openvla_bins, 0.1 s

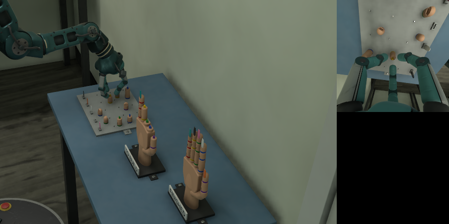R -207 -73 1859, -5 81 58, -100 0 -9, 27, tips 0 -22 153, 19 11 152, -18 11 152. Base. Camera 1088, 5 -81 -58

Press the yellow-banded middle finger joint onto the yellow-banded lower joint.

128 132 131 128 128 128 46 128 128 128 128 128 128 128 128 128 128 128 128
